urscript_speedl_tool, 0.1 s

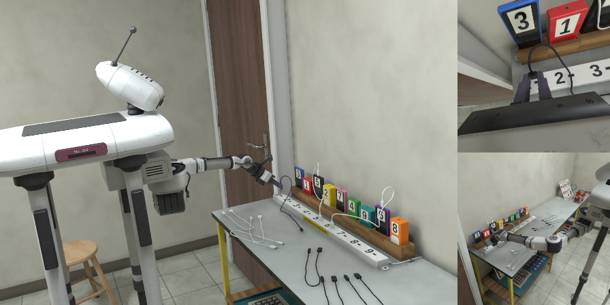R 168 735 2092, 69 67 27, 36 0 -93, 16. Base. Camera 822, -2 26 97, 100 10 0

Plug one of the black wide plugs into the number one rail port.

speedl(in_tool([-0.019, -0.001, 0.017, 0.00, 0.00, 0.00]), a=5)
rq_move(255)
set_base([0.000, 0.000, 0.00])
